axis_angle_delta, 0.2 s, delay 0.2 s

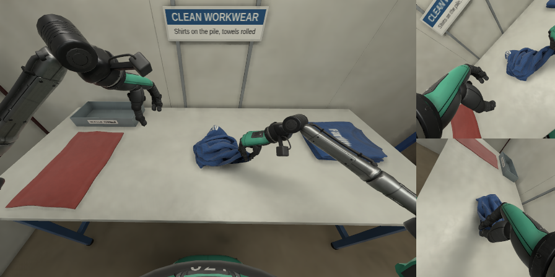R 458 -153 943, 0 -1 -100, 41 91 -1, 0, tips 12 36 125, 23 45 124, 6 50 126, -10 43 56, -22 42 51. L 451 168 1157, 0 0 -100, -97 25 0, 57, tips 15 -11 124, 24 -82 125, 6 -83 125, -10 -40 66, -22 -39 60. Base. Head 0 43. Camera 98 0 1408, 71 0 -71, 0 -100 0

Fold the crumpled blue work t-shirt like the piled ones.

right position: 0.0 0.0 0.0; thumb: 0.9 4.7 -2.8; index: -0.8 -1.9 -1.1; middle: -0.3 -2.3 -1.6; ring: 0.0 0.0 0.0; little: 0.1 0.0 0.0
left position: 0.8 -2.1 -5.3; rotation: -0.02 0.01 -1.00 13.6; gripper: 4.7; thumb: 0.0 -0.2 0.0; index: 0.0 0.3 0.0; middle: 0.0 0.2 0.0; ring: 0.0 -0.1 0.0; little: 0.1 0.0 0.0
head: -0.1 0.0
